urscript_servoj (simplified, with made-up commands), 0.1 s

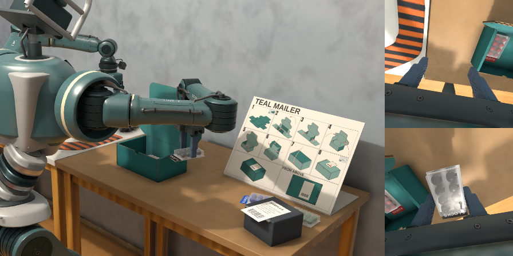R joints 87 47 -89 106 -92 89 -103, 446 -196 128, 0 0 -100, -31 -95 0, 52. L joints 116 46 -114 102 107 -82 49, 463 217 202, 1 0 -100, -4 -100 0, 76. Torso joints 317. Base. Camera -687 -1159 684, 73 61 -31, 65 -76 4
right: servoj([1.5179, 0.8228, -1.5553, 1.8542, -1.6096, 1.5613, -1.7971])
right: rq_move(133)
left: servoj([2.0238, 0.7948, -1.9884, 1.7744, 1.8589, -1.4243, 0.8560])
left: rq_move(78)
set_torso([0.317])
set_base([0.000, 0.000, 0.0000])

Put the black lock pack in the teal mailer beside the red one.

right: servoj([1.5132, 0.6405, -1.5516, 1.7483, -1.6186, 1.5628, -1.9123])
right: rq_move(138)
left: servoj([2.0216, 0.7953, -1.9895, 1.7758, 1.8571, -1.4214, 0.8567])
set_torso([0.319])
